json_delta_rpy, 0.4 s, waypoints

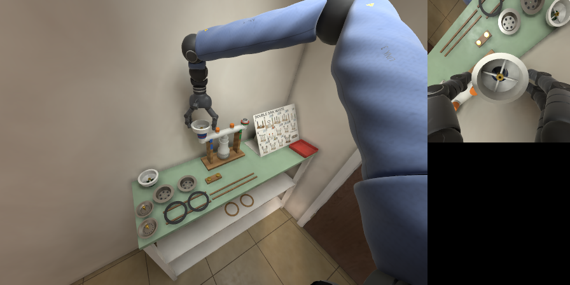R 805 -39 316, 1 0 -100, 39 92 1, 111, tips 0 -67 176, 15 66 178, -15 66 178. Base. Head -8 38. Camera 143 -16 718, 78 -10 -62, -13 -99 0

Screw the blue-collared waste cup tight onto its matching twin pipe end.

{"arm": {"position": {"x": 2.5, "y": -0.1, "z": 0.2}, "rotation": {"roll": -0.2, "pitch": -0.2, "yaw": 45.3}, "thumb": {"thumb_x": 0.0, "thumb_y": -1.1, "thumb_z": -0.1}, "index": {"index_x": 0.0, "index_y": -0.4, "index_z": 0.0}, "middle": {"middle_x": 0.0, "middle_y": 0.8, "middle_z": -0.1}}, "head": {"pan": 0.1, "tilt": 0.0}}
